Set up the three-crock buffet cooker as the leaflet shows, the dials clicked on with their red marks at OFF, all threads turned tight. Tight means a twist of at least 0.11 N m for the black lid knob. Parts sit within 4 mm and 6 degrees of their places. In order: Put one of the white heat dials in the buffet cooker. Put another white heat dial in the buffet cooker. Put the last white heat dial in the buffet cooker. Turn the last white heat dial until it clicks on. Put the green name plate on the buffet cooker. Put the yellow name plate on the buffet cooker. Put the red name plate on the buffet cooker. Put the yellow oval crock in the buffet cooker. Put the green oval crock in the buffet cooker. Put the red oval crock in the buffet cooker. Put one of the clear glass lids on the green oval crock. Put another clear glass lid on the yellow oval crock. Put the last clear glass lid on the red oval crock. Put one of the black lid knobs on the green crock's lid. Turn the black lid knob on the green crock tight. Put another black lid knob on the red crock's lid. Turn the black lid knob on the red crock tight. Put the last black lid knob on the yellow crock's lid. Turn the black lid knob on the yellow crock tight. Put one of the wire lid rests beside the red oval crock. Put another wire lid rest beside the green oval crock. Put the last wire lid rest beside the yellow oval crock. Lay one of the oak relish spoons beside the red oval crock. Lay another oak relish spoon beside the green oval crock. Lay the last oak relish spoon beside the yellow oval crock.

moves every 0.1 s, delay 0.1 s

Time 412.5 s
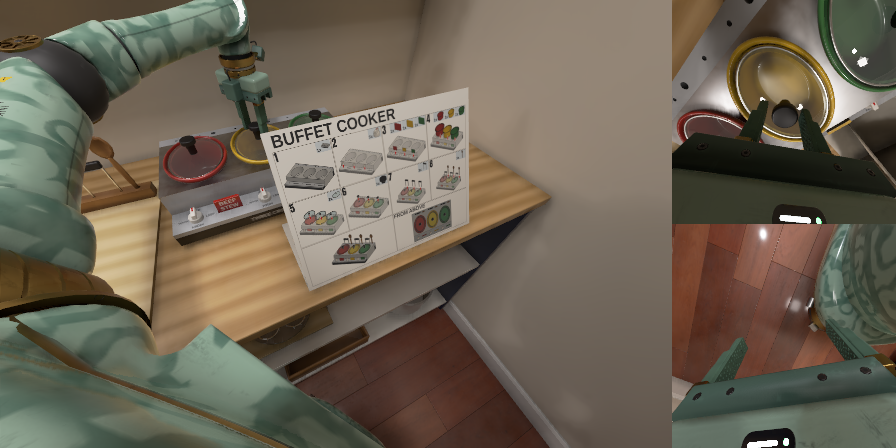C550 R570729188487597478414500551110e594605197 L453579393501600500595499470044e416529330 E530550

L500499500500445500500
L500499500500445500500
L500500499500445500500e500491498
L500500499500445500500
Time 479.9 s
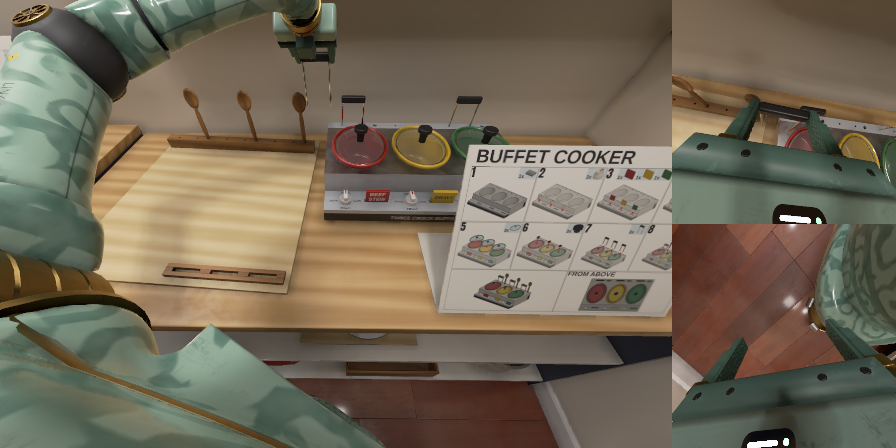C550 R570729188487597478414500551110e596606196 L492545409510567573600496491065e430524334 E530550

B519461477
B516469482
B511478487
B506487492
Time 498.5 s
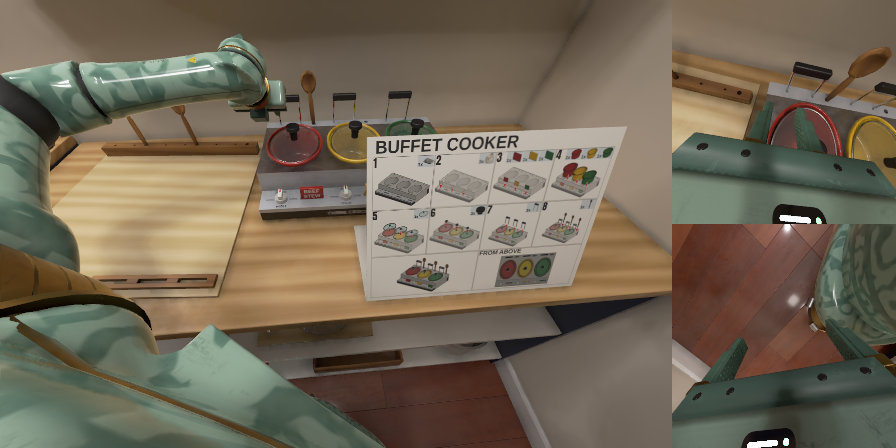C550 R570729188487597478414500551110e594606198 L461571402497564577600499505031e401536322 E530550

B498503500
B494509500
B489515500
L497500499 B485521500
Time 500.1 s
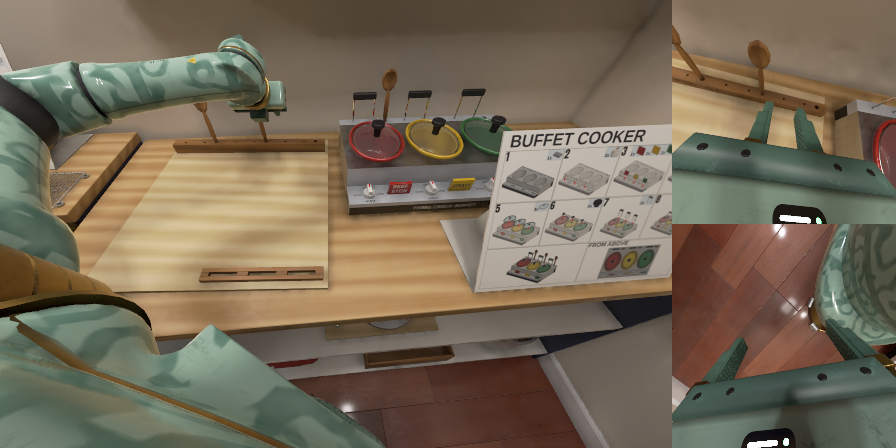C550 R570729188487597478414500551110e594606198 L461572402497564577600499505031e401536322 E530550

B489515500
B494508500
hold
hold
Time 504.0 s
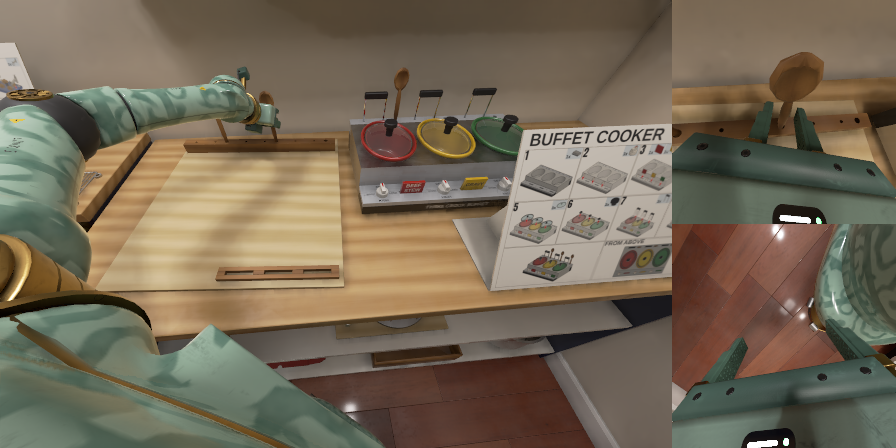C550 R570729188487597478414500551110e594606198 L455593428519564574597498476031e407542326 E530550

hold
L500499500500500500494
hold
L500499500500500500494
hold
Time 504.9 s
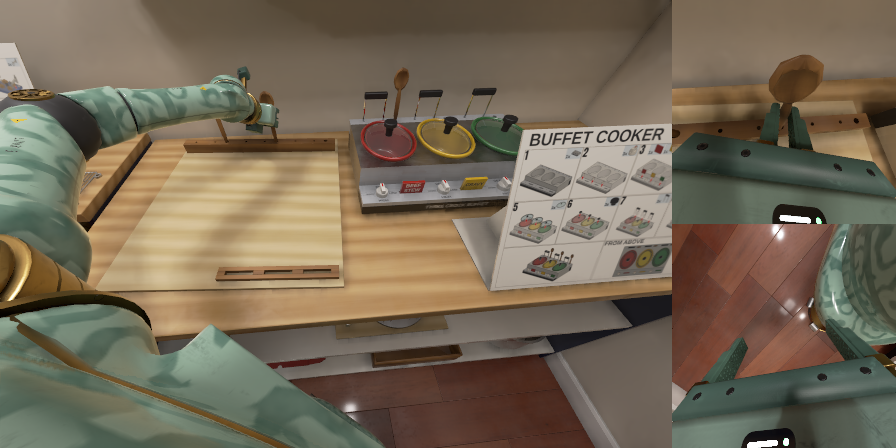C550 R570729188487597478414500551110e593606198 L456592428520564574597498476012e407542326 E530550

L497500500500499501496
hold
L497500500500500501500
hold
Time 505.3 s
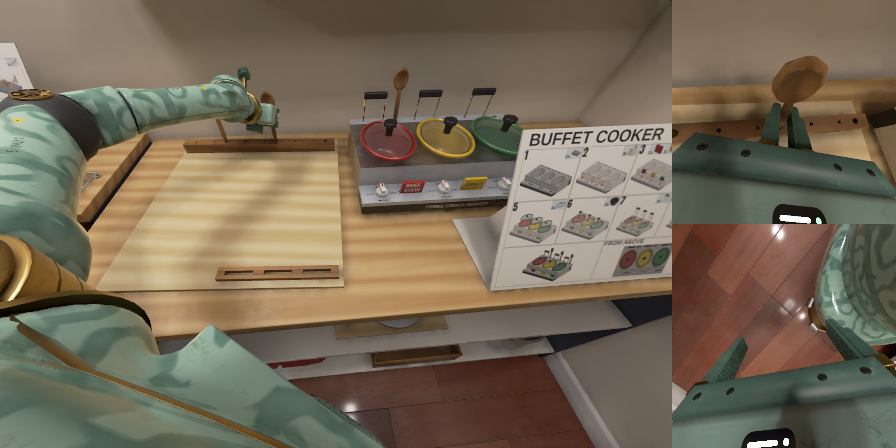C550 R570729188487597478414500551110e593606198 L455592428520564574597497476012e407542326 E530550

hold
L497489500
L497478500
L497471500e497488498
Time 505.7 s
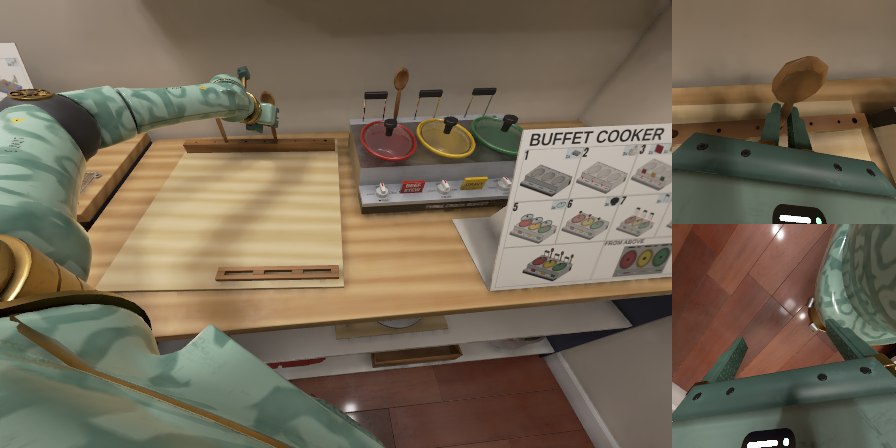C550 R570729188487597477414500551110e593606197 L455590427520564574597497476012e407541326 E530550

L498472499500499501500
L499473497500497501500
L501475493501494500500
L502469488501491500500
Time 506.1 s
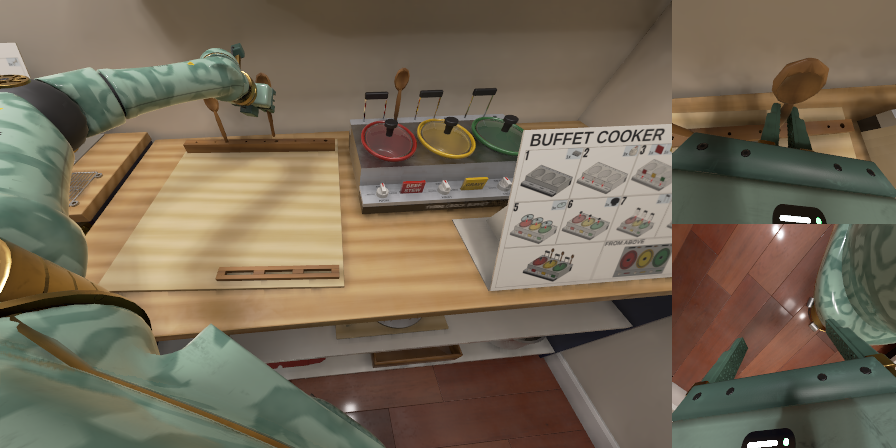C550 R570729188487597478414500551110e594606198 L455578427517564575598498479012e405537325 E530550

L502463485501488500500
L501459484501487500500
L502458483501487501500
L502458483501487501500e505484502
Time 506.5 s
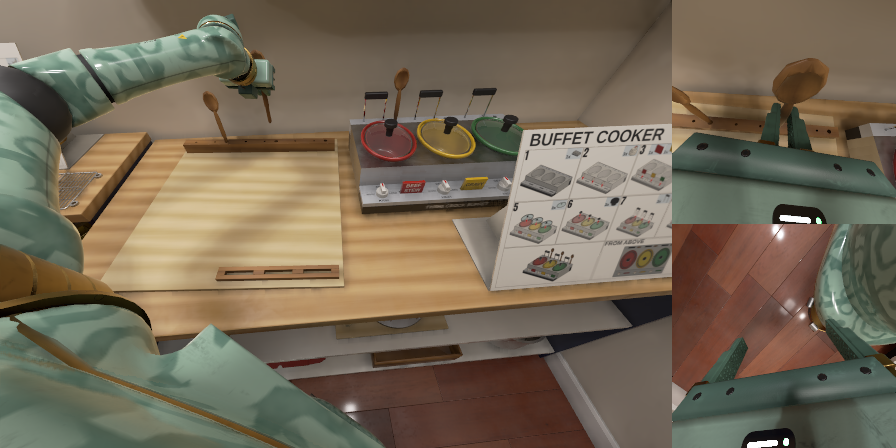C550 R570729188487597478414500551110e594606198 L455563420504563578600499496012e405533324 E530550

L502459484501487500500e507483503
L501467486501489500500e508486504
L501476490500492501500
L501486495
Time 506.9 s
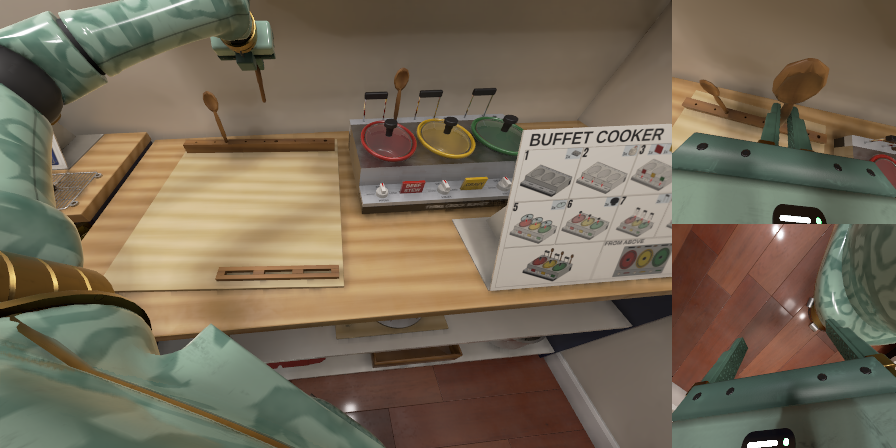C550 R570729188487597478414500551110e594606198 L456547414491562578599499513012e407527325 E530550

L501495498500498500500
hold
hold
hold
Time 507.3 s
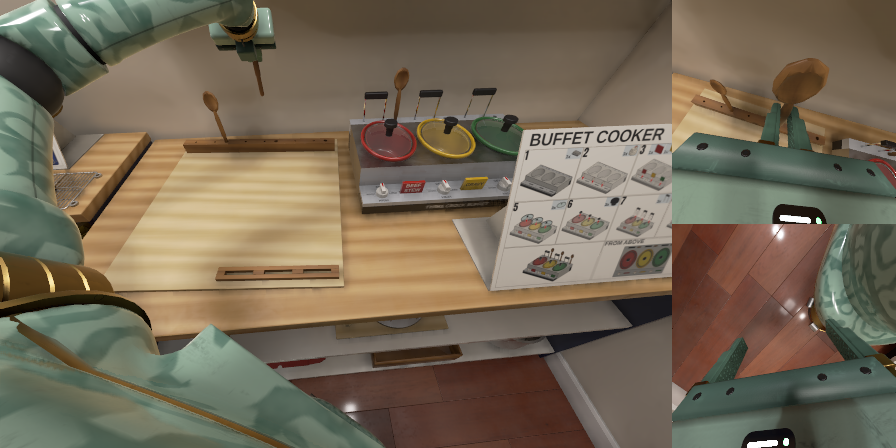C550 R570729188487597478414500551110e594606198 L456545413488562578599500515012e408526326 E530550

hold
B501499498
B505494492
B511487484
B517481476
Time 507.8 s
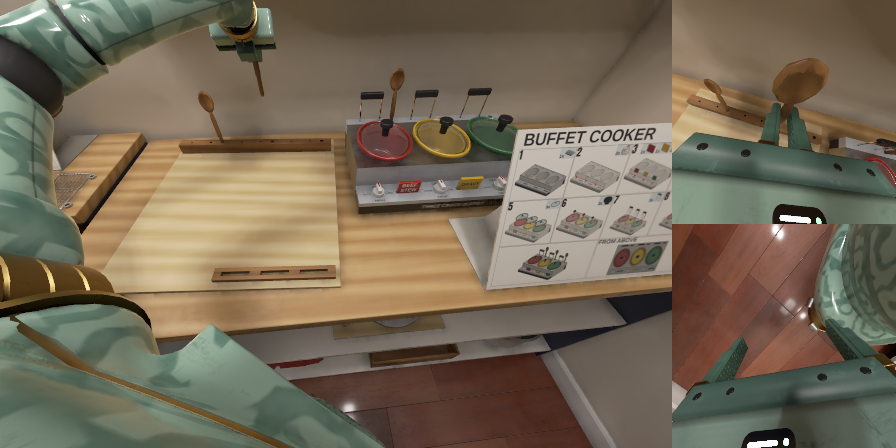C550 R571729188487597478414500551110e594606198 L456545413489562578599499515012e409526326 E530550

B521476469
B524472464
B525470462
B526469462
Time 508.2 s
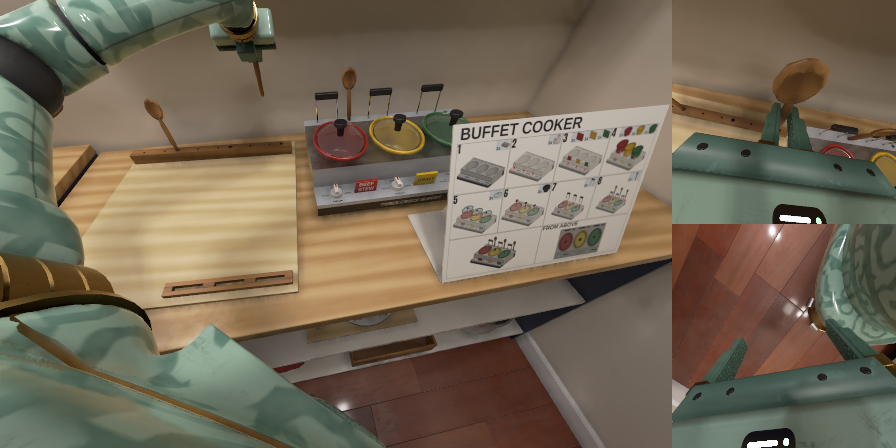C550 R570729188487597478414500551110e594606198 L456545413488562578599500515012e408526326 E530550

B525472464
B522475468
B516481476
B511486484
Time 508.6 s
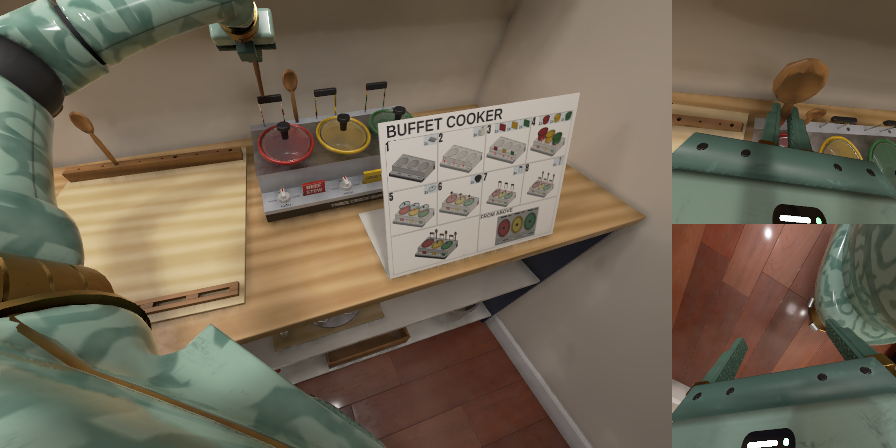C550 R570729188487597477414500551110e593606197 L456545413488562578599500515012e407526325 E530550

B506493492
B504497495
B507496492
B512492487
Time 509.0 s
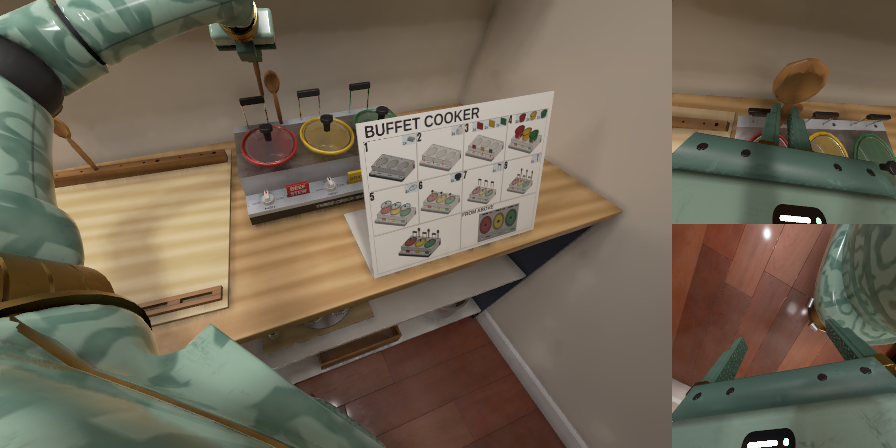C550 R571729188487597478414500551110e595606198 L456545413488562578599499515012e409526326 E530550

B516488481
B521485475
B524483472
B526482470
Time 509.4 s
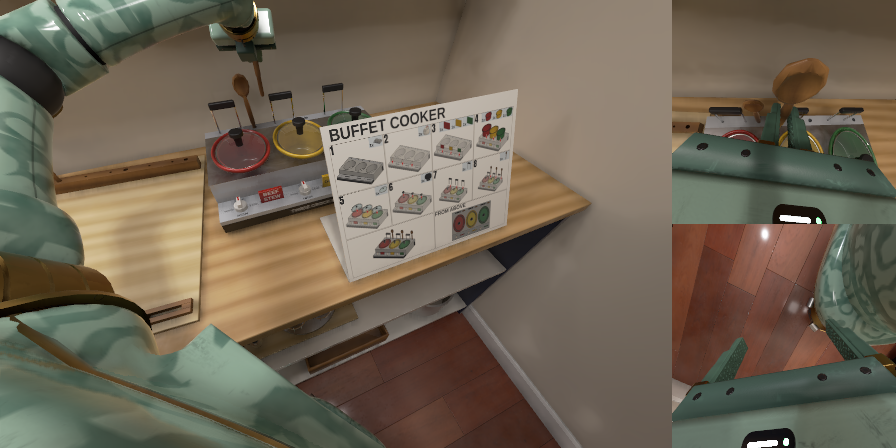C550 R570729188487597478414500551110e594606198 L456545413488562578599500515012e408526326 E530550

B527480468
B527480468
B526481469
B524483472
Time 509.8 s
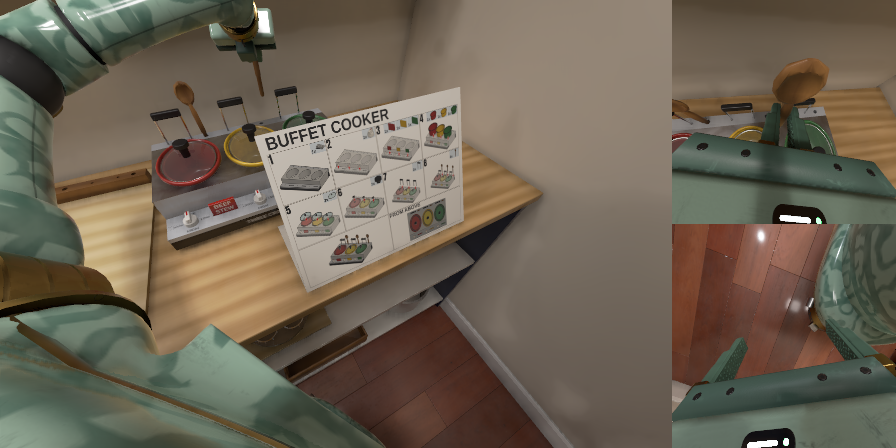C550 R570729188487597478414500551110e593606198 L456545413488562578599500515012e408526326 E530550

B521486476
B516489481
B511492487
B506496494
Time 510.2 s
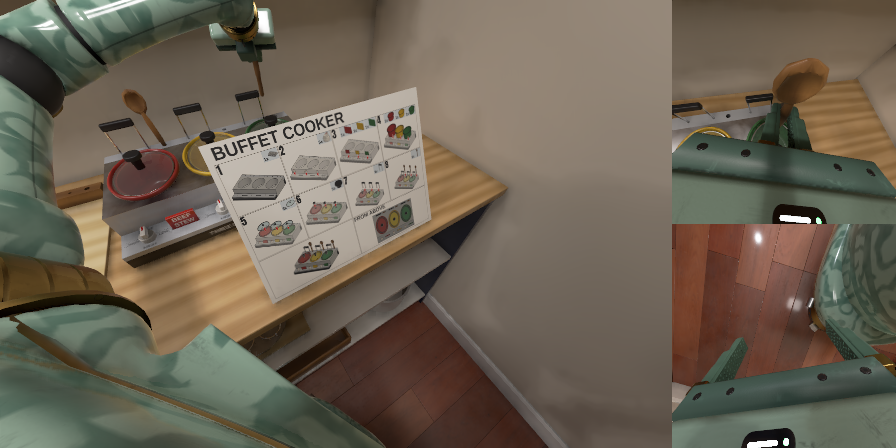C550 R570729188487597477414500551110e593606197 L456545413488562578599500515012e407526325 E530550

hold
hold
hold
hold
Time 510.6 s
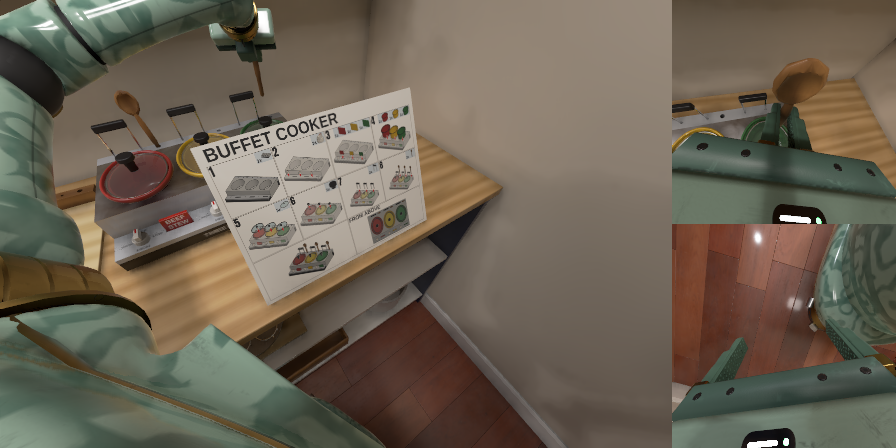C550 R570729188487597478414500551110e594606198 L456545413488562578599500515012e408526326 E530550

hold
hold
L499509507500498500500
L499519515500497500500
L498529524501495501500
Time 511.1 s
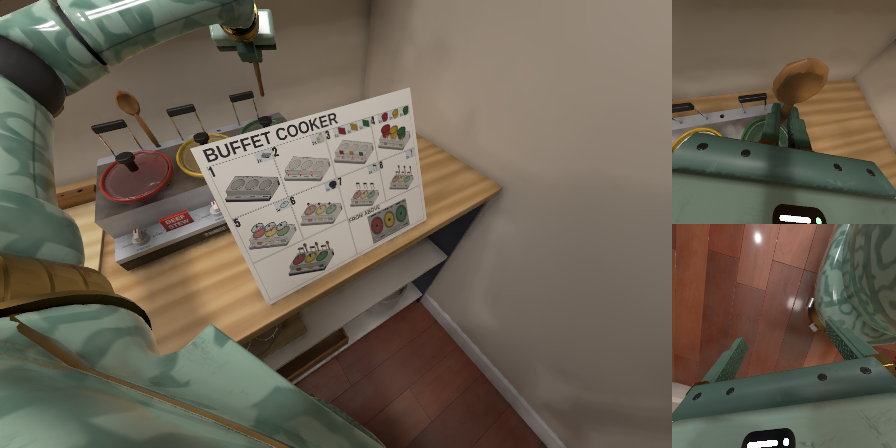C550 R570729188487597478414500551110e594606198 L456548415487562577598499517012e410527327 E530550

L498534528501494501500
L498533526501495500500
L498528522501496500500
L498520515501497500500
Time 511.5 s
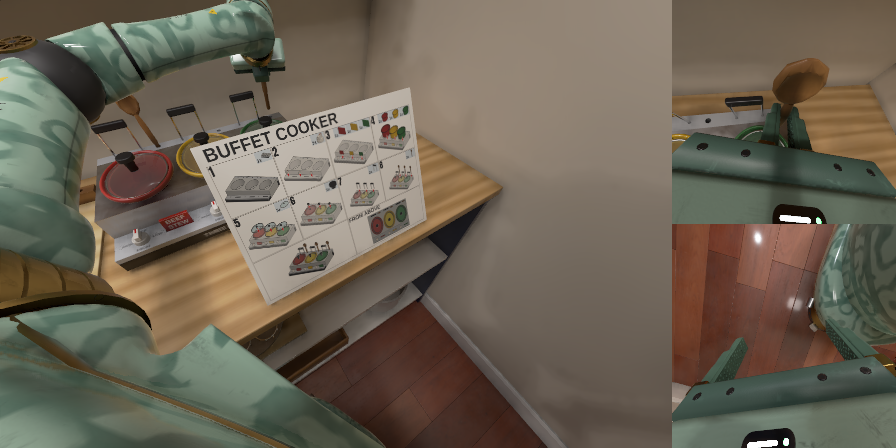C550 R570729188487597477414500551110e594606198 L455562426480562576597500525012e418532331 E530550

L499512509501498501500
L500505504
hold
hold
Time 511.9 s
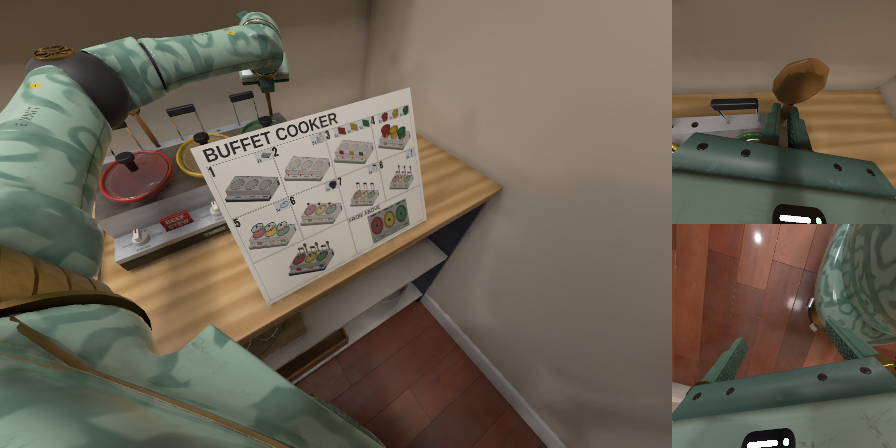C550 R570729188487597478414500551110e594606198 L455567430478561576596500528012e421533333 E530550

hold
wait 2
L495498508500500499500
L491498515500500498500
L492505514500500498500
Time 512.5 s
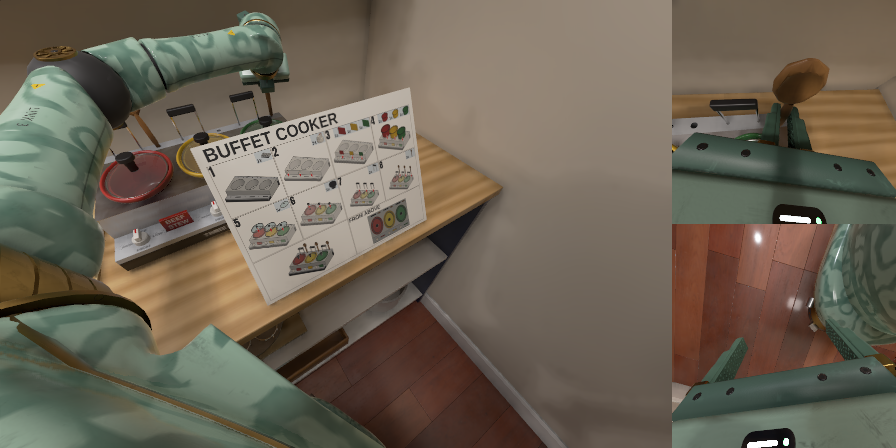C550 R570729188487597478414500551110e594606198 L454566433478561576596500528012e422533333 E530550

L494510509
L497510504
L499508502
L500505501
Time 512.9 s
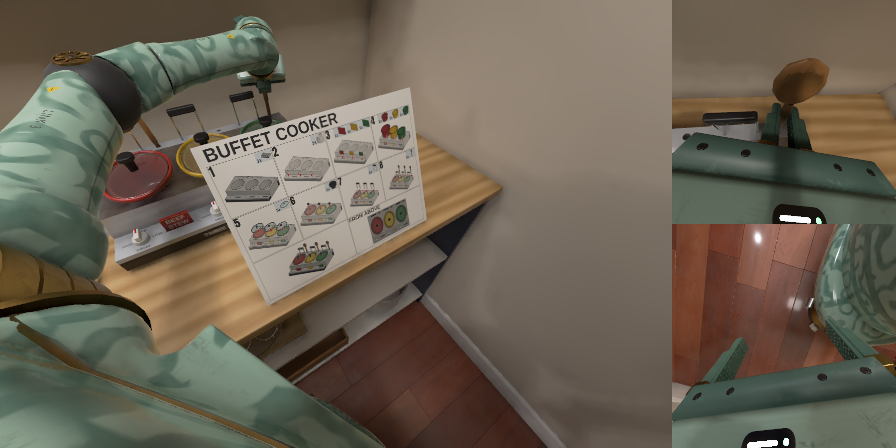C550 R570729188487597478414500551110e594606198 L452570436479561576596498528012e424535334 E530550

L499504500e500499500
Le500498500
L499501501
hold
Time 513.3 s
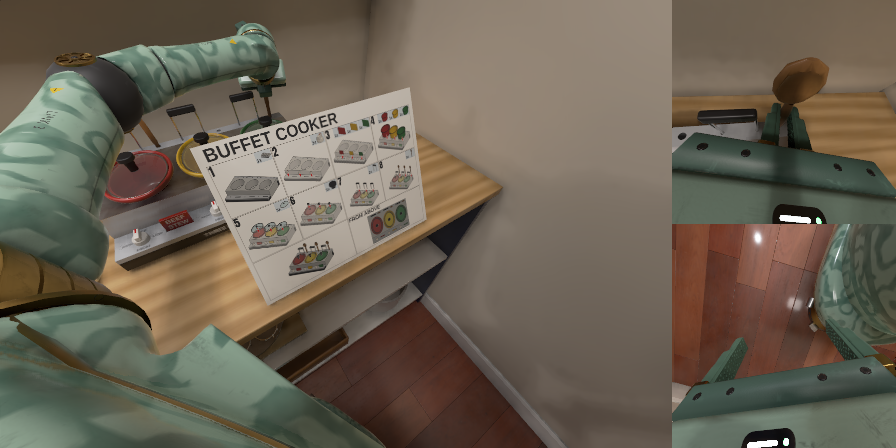C550 R570729188487597478414500551110e593606198 L452572436479562576596498528012e424535334 E530550

hold
L500506500
L499512500
L499515500
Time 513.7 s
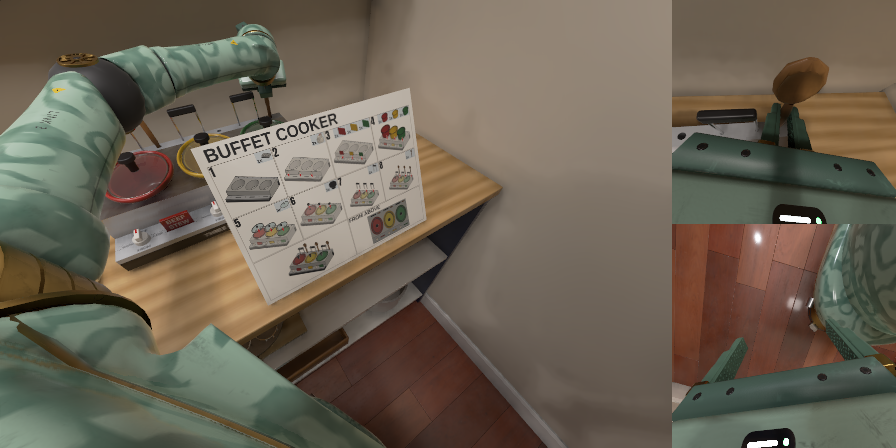C550 R570729188487597478414500551110e593606198 L452574436479562576596498528012e424536334 E530550

L500513500
L500509500
L500507500
hold
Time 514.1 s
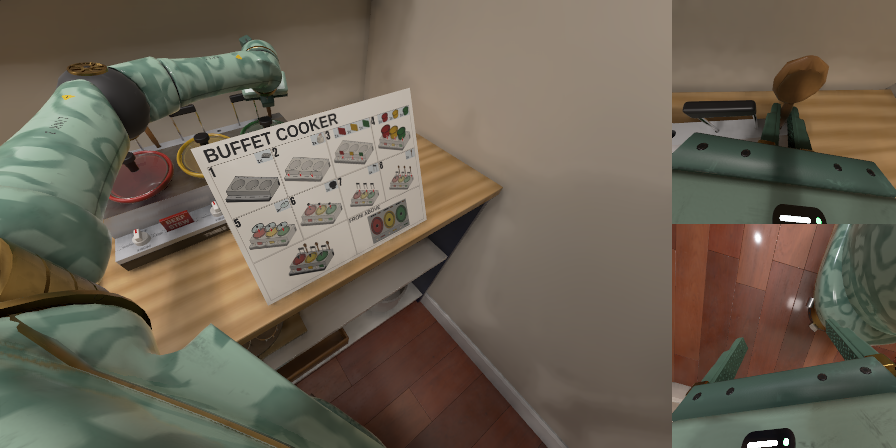C550 R570729188487597478414500551110e593606198 L452579437479561576596498528012e424538334 E530550

hold
L500502500499500500518
hold
hold
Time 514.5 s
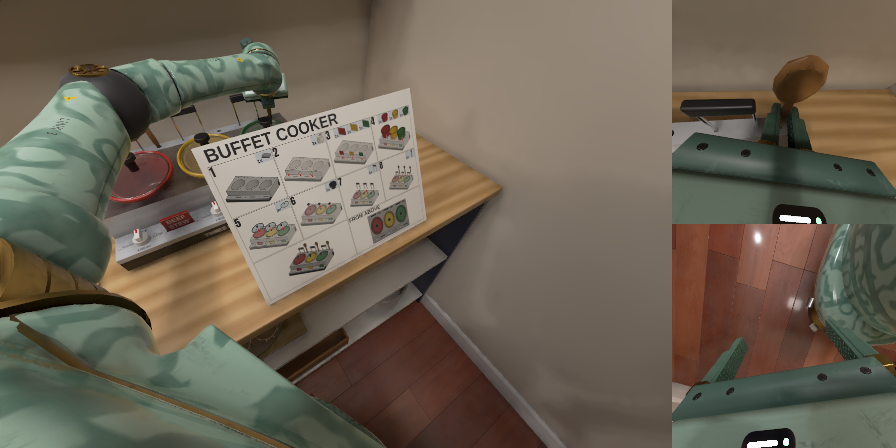C550 R570729188487597478414500551110e593606198 L452580437479562576596499528030e424538334 E530550

hold
L501496494
L504492486
L506483479
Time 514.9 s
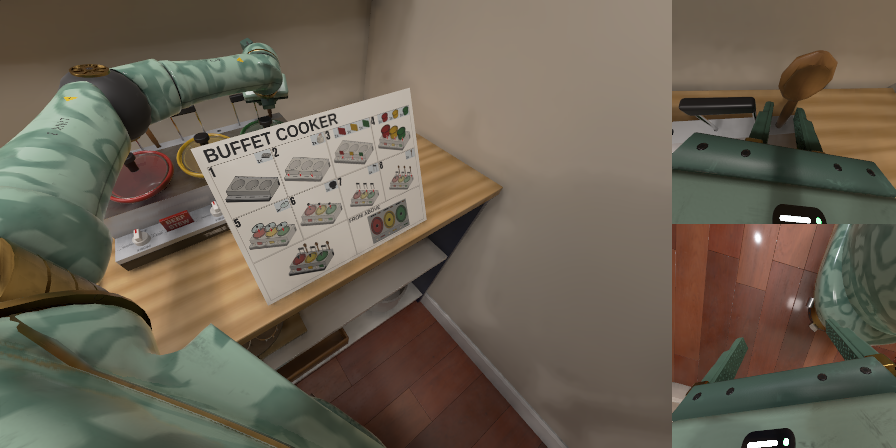C550 R570729188487597478414500551110e593606198 L452579435479562576596499528030e422537333 E530550

L507474476
L505465481e488485494
L502457491500500500500e496481497
L500453498500501500500
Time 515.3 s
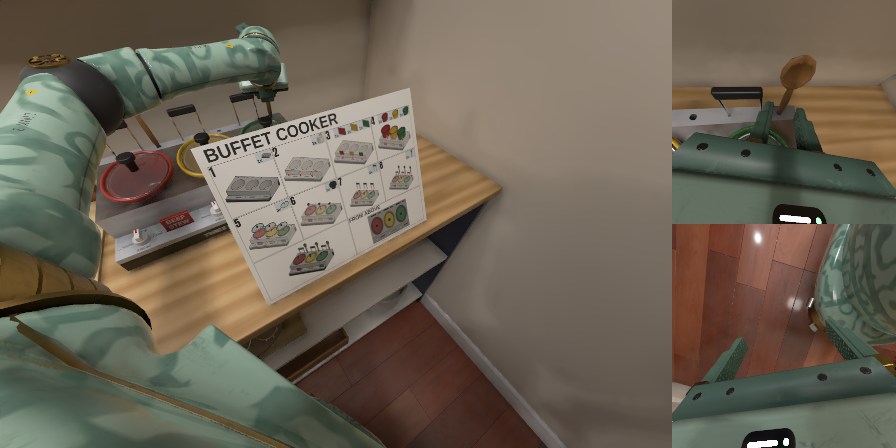C550 R570729188487597478414500551110e593606198 L454567426479561576596499528030e417531331 E530550

L500453501499502500500
L499458502499503500500
L500466503499504500500
L500478503500504500500
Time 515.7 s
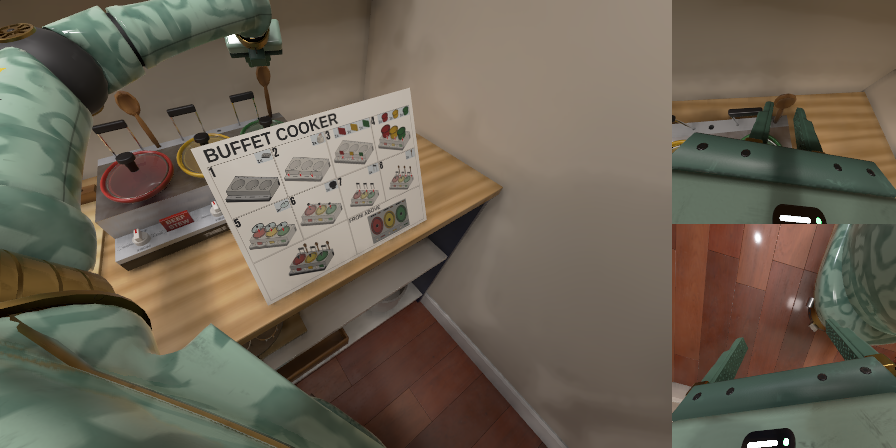C550 R570729188487597478414500551110e593606198 L454548427482562576597499524030e418526331 E530550

L500490502
hold
hold
hold
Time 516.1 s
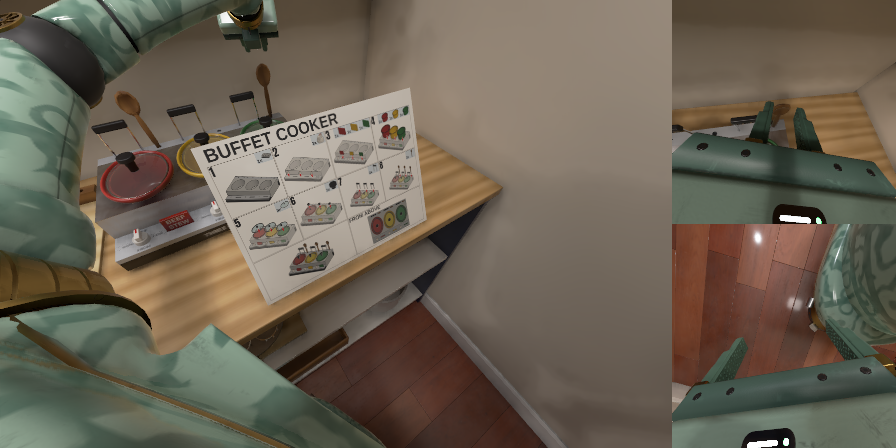C550 R570729188487597478414500551110e593606198 L455544428484562577598499521030e418525331 E530550

hold
B500500501
B497503509
B491507524
B484512540
B478516554
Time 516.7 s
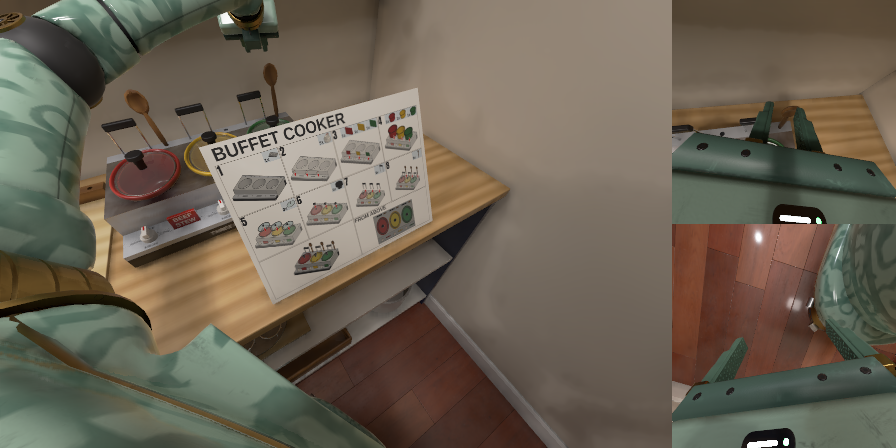C550 R570729188487597478414500551110e592606199 L454544428484562577598499521030e414525329 E530550

B475518563
B474519566
L501499499 B474519566
B476517560
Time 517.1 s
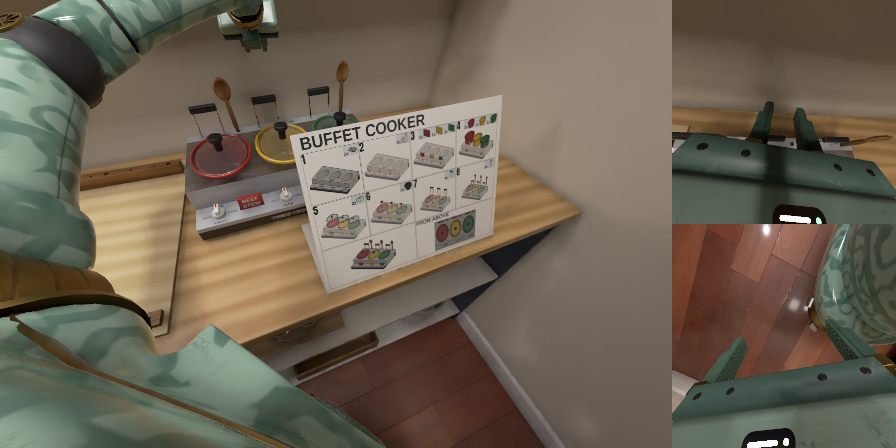C550 R570729188487597478414500551110e592606200 L454544428484562577598499521030e414525328 E530550

B481514549
B487510533
B493505517
B496504512
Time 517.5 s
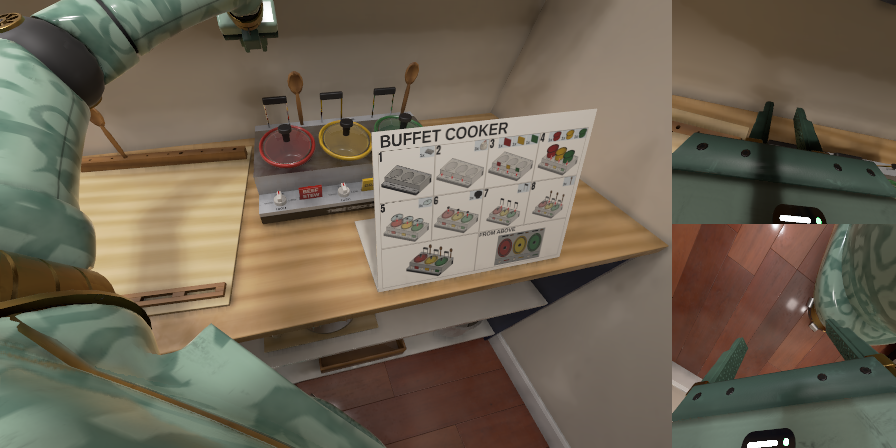C550 R570729188487597477414500551110e594606198 L455544428485562577598498521030e418525330 E530550

B495509521
B491515536
B487521551
B484525561
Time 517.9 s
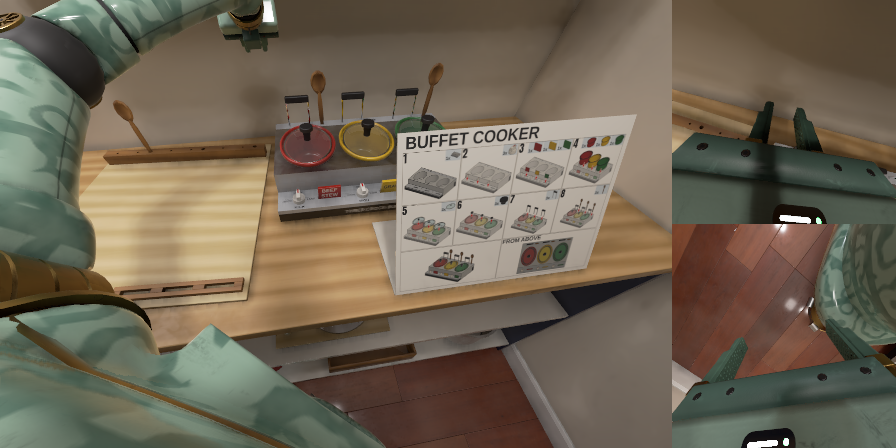C550 R570729188487597478414500551110e592606200 L454544428484562577598499521030e414525329 E530550

B483527566
B483527566
L500499499 B484525561
B486520550
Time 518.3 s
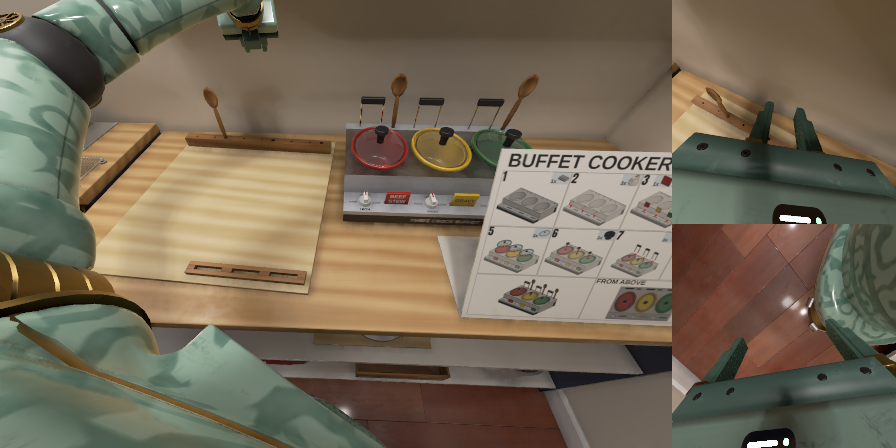C550 R570729188487597477414500551110e593606200 L454544428484562577598499521030e415525329 E530550

B490515537
B495509521
hold
hold
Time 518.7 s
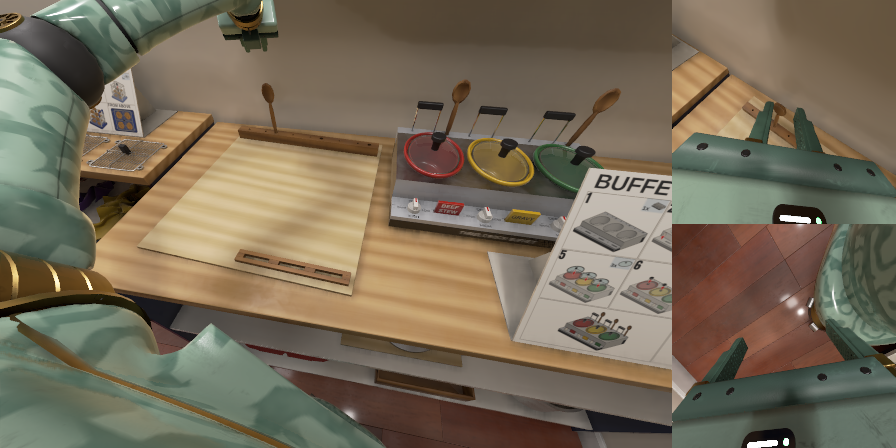C550 R571729188487597477414500551110e594606198 L455544428485562577598498521030e419525331 E530550

hold
hold
hold
hold
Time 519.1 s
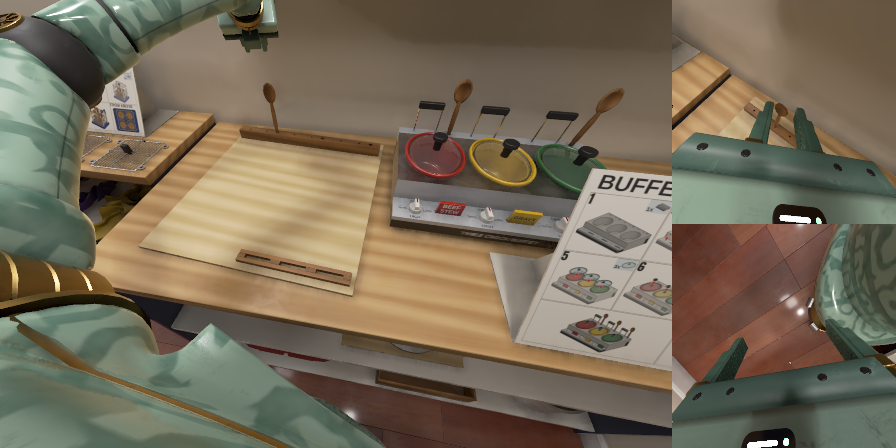C550 R570729188487597478414500551110e594606198 L455544428484562577598499521030e418525331 E530550

hold
hold
L500501500
L500510501500501500500
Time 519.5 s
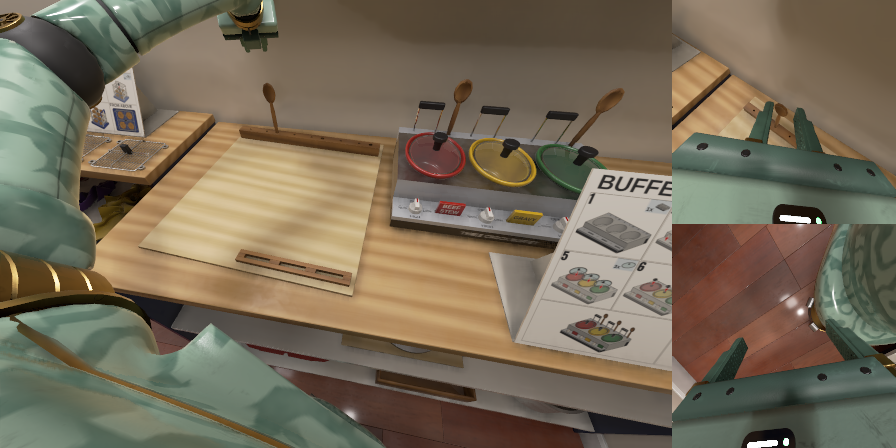C550 R570729188487597478414500551110e593606198 L454544428484562577598499521030e418525331 E530550

L499521501500503500500
L498532502499505500500
L499541503499506500500
L499545504499506501500
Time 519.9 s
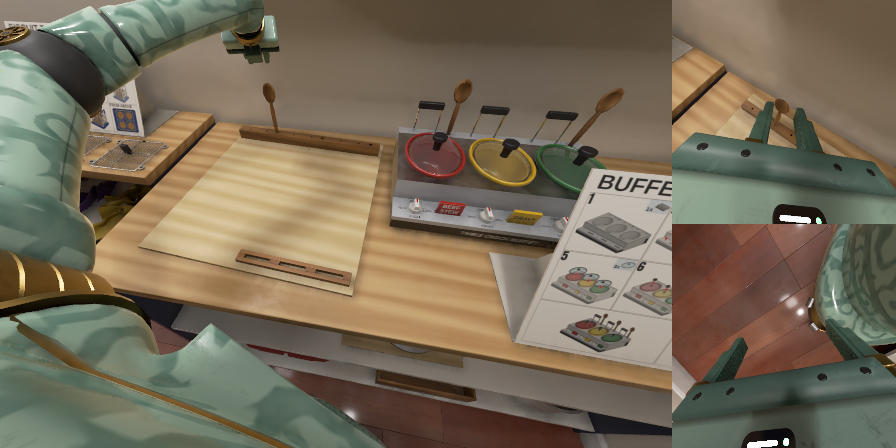C550 R570729188487597478414500551110e593606198 L454555429488563577599499516030e416531330 E530550

L499547504499506501500
L499546504499506500500
L499546503499506500500e498512499
L499539502499506500500
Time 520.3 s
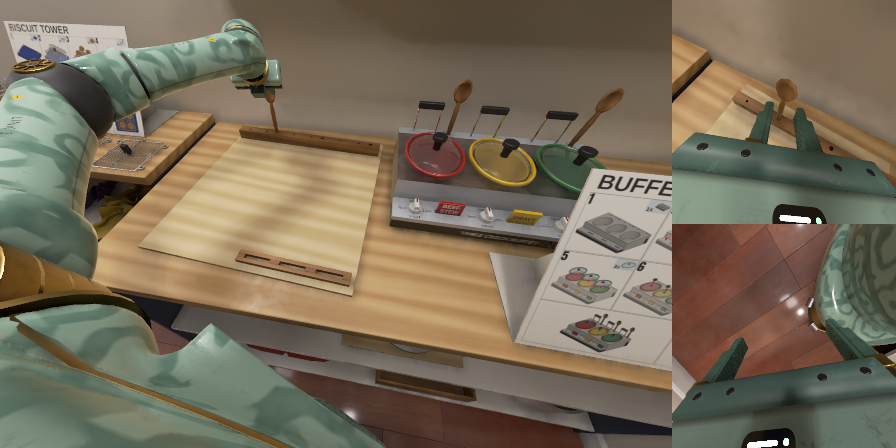C550 R570729188487597478414500551110e593606198 L454575431494564577600500508030e414537330 E530550

L500532501499505500500
L499522501500503500500
L500514501500502500500
L500506500
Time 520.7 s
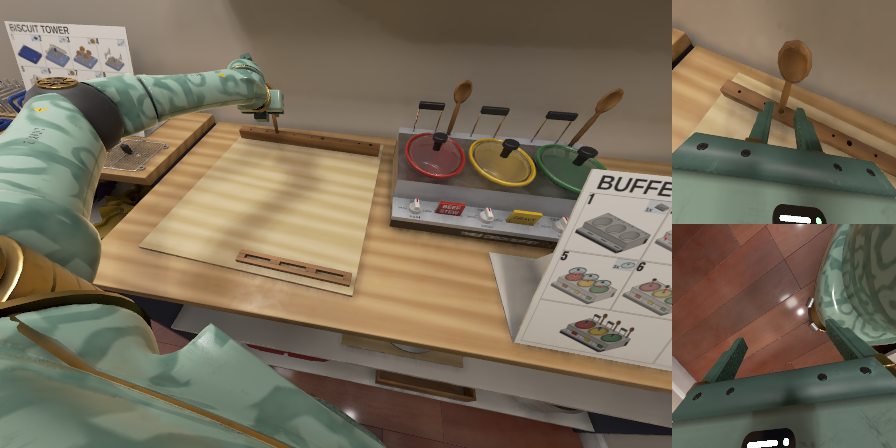C550 R570730188487597478414500551110e593606198 L454588432499564577600500502030e415541330 E530550

hold
hold
hold
hold
L499502506500500499500
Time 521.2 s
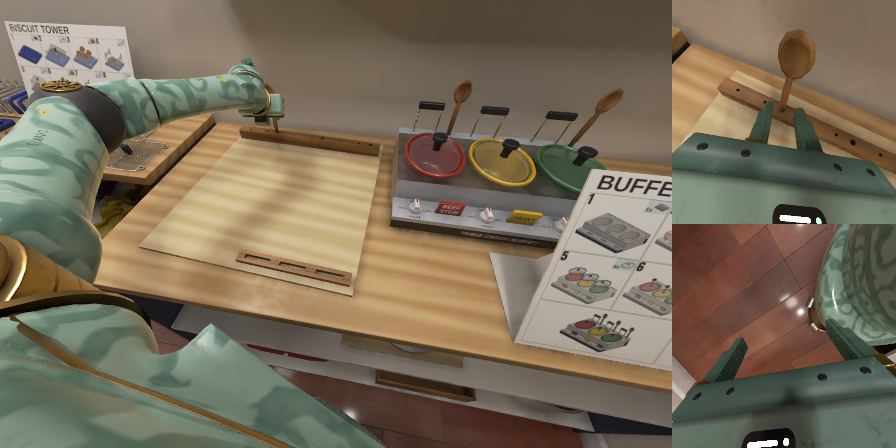C550 R570730188487597478414500551110e593606198 L454589432499564577600500501030e415541330 E530550

L499504514500499498500
L499507519
L500508519500500499500
L500506515
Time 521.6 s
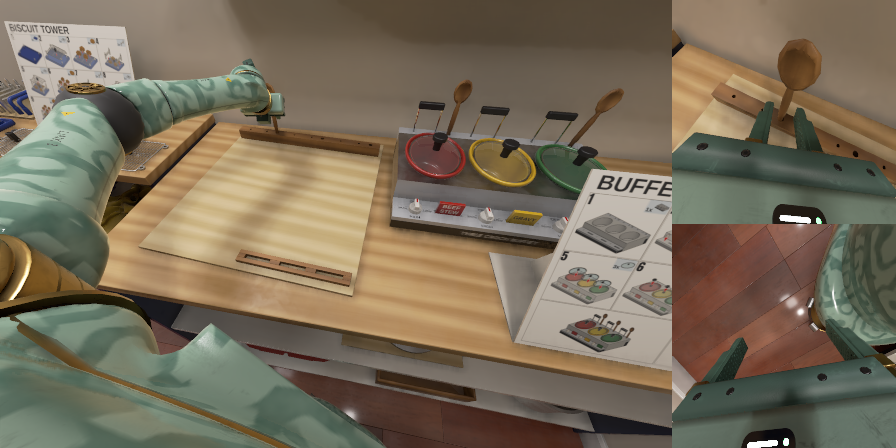C550 R570730188487597478414500551110e593606198 L453592439500565576600498502030e422543333 E530550

L500504510
L500502505
hold
hold
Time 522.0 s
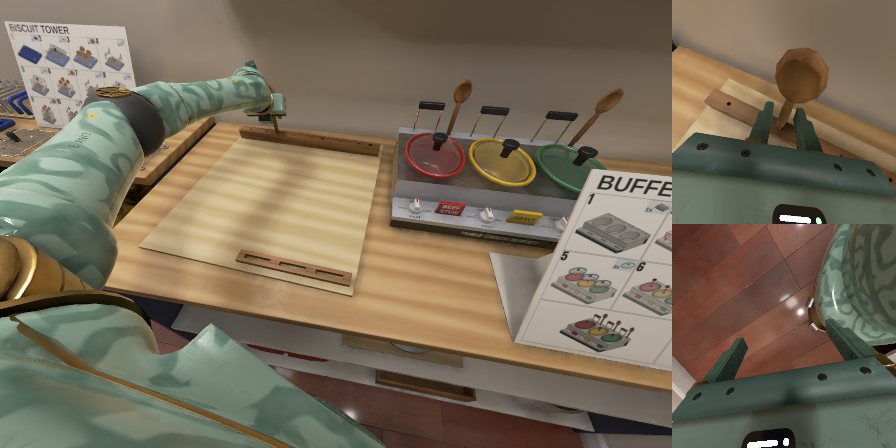C550 R570730188487597478414500551110e593606198 L454593442500564576600498502030e426545334 E530550

hold
L500499500500500500494
hold
L500499499500500500494
hold
